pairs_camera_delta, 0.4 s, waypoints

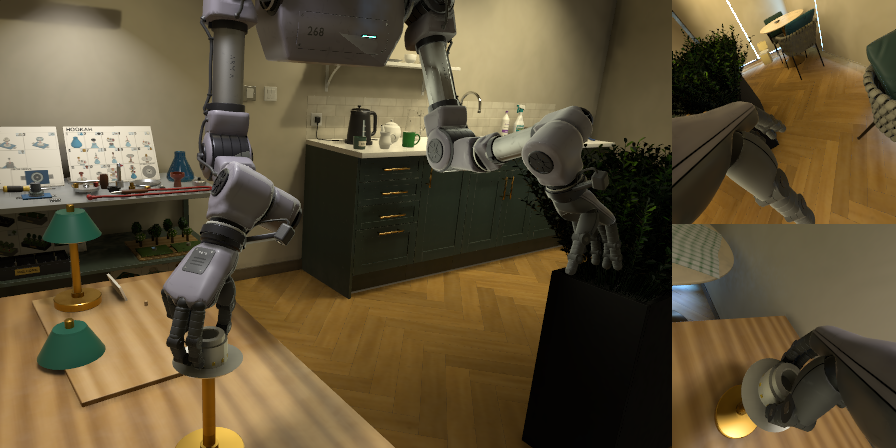R -175 168 700, -5 96 28, -39 24 -89, 44, tips 15 17 124, 23 76 125, 5 75 125, -12 42 56, -28 40 52. L 446 71 896, -1 100 9, -86 4 -51, 96, tips 15 12 123, 26 -105 124, 5 -106 125, -16 -106 122, -40 -102 103. Base. Camera 1303, 5 -96 -27

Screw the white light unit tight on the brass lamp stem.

R: position x=+0 y=+3 z=-1 rotation rx=-2.9 ry=+46.0 rz=+13.2 grip=-15 thumb thumb_x=+3 thumb_y=+23 thumb_z=-5 index index_x=-1 index_y=-11 index_z=-2 middle middle_x=+0 middle_y=-11 middle_z=-3 ring ring_x=+0 ring_y=+0 ring_z=+0 little little_x=+0 little_y=+0 little_z=+0 | L: position x=+0 y=+0 z=+0 | base forward=+0 left=+0 turn_left=+0.0
